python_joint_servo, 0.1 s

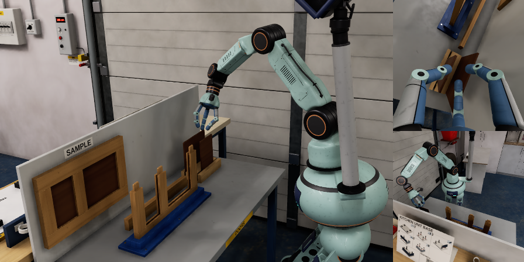R joints 38 30 90 40 69 -39, 469 -208 230, 21 50 -84, 94 -33 4, 31, tips 0 -23 146, 20 12 147, -20 12 147. Torso joints 273. Base. Camera 135 1544 839, 19 -92 -33, -98 -19 -4
arm.servo_j([0.666, 0.525, 1.572, 0.692, 1.203, -0.686])
arm.gripper.move(0.031)
arm.move_thumb(0.000, -0.023, 0.146)
arm.move_index(0.020, 0.012, 0.147)
arm.move_middle(-0.020, 0.012, 0.147)
torso.move(0.273)
base.move(0.000, 0.000, 0.000)

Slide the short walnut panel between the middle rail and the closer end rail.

arm.servo_j([0.700, 0.598, 1.495, 0.672, 1.293, -0.748])
arm.move_thumb(0.000, -0.024, 0.147)
arm.move_index(0.021, 0.012, 0.147)
arm.move_middle(-0.021, 0.012, 0.147)
